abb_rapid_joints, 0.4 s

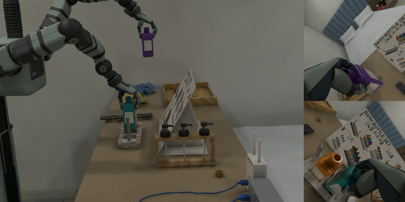R joints 114 1 61 99 58 17 0, 504 37 144, -2 1 -100, 99 14 -2, 45, tips 13 10 105, 18 67 105, 3 68 105, -10 68 102. L joints 161 33 22 86 50 -26 -34, 555 360 409, -1 0 -100, -98 -21 1, 45, tips 13 -11 105, 18 -68 105, 4 -69 105, -10 -69 102. Torso joints 752. Base. Camera 798 -1595 603, -11 96 -26, 99 11 -5
T_ROB_R: MoveAbsJ [114.0,0.7,61.4,99.2,58.0,16.9,0.2], vmax, fine, tool0;
T_ROB_R: g_MoveTo 45.4;
T_ROB_R: Set_thumb [13.1,9.5,104.6];
T_ROB_R: Set_index [18.1,67.4,105.3];
T_ROB_R: Set_middle [3.3,67.6,105.2];
T_ROB_R: Set_ring [-10.3,67.7,102.1];
T_ROB_L: MoveAbsJ [160.7,33.0,21.8,85.9,49.8,-26.4,-34.5], vmax, fine, tool0;
T_ROB_L: g_MoveTo 45.4;
T_ROB_L: Set_thumb [12.9,-10.6,104.7];
T_ROB_L: Set_index [17.7,-68.5,105.2];
T_ROB_L: Set_middle [3.5,-68.7,105.2];
T_ROB_L: Set_ring [-10.4,-68.7,102.1];
Set_torso [751.6];
Set_base [0.0,0.0,0.0];

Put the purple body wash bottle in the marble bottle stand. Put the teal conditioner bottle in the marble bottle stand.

T_ROB_R: MoveAbsJ [112.8,-0.2,60.4,99.0,57.8,18.8,1.2], vmax, fine, tool0;
T_ROB_R: g_MoveTo 30.9;
T_ROB_R: Set_thumb [16.5,55.5,86.5];
T_ROB_R: Set_index [17.2,40.2,98.2];
T_ROB_R: Set_middle [4.1,51.2,100.9];
T_ROB_R: Set_ring [-10.5,61.3,101.4];
T_ROB_L: MoveAbsJ [160.8,32.9,21.8,85.9,49.9,-26.5,-34.5], vmax, fine, tool0;
T_ROB_L: g_MoveTo 30.5;
T_ROB_L: Set_thumb [15.7,-56.6,85.7];
T_ROB_L: Set_index [17.5,-40.7,98.1];
T_ROB_L: Set_middle [3.3,-54.1,101.9];
T_ROB_L: Set_ring [-10.5,-62.6,101.4];
Set_base [0.1,-0.1,0.0];
